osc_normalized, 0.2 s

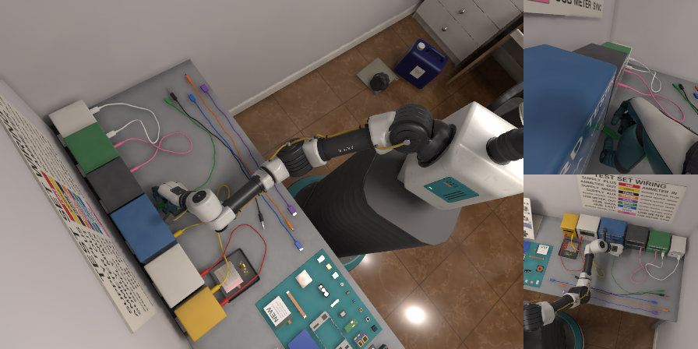R 470 -658 31, 40 -16 -90, -38 -93 0, 13, tips 17 27 107, 17 67 108, 7 43 71, -10 42 61, -21 39 56. Base. Camera 591 -435 1118, -35 0 -94, -51 84 18

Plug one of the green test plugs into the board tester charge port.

[-0.012, 0.005, -0.047, 0.000, 0.000, 0.000, 0.77, 0.000, 0.018, -0.002, -0.001, -0.015, -0.001, 0.000, -0.001, 0.006, 0.000, -0.004, 0.015, -0.003, -0.001, 0.018, 0.000, 0.000, 0.000]
